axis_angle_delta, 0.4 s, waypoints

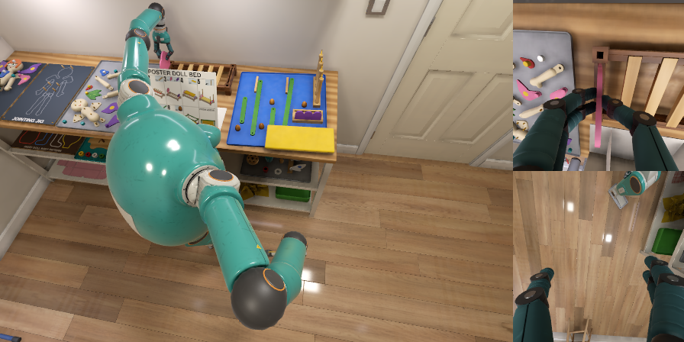R 112 -456 64, 1 1 -100, 64 77 1, 126, tips 0 -75 146, 12 74 147, -12 74 147. L 343 755 134, -18 4 -98, 63 -76 -15, 0, tips 0 9 145, 12 -8 146, -12 -7 146. Base. Camera -62 -562 1024, 29 42 -86, 76 -65 -5

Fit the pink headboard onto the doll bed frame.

right index: 0.0 0.0 0.0; middle: 0.0 0.0 0.0
left position: -0.7 0.2 -0.8; rotation: -0.18 -0.98 0.06 5.7; thumb: 0.0 -2.3 -1.3; index: 0.0 1.9 -0.9; middle: 0.0 2.0 -1.0
base: 0.0 0.0 0.0
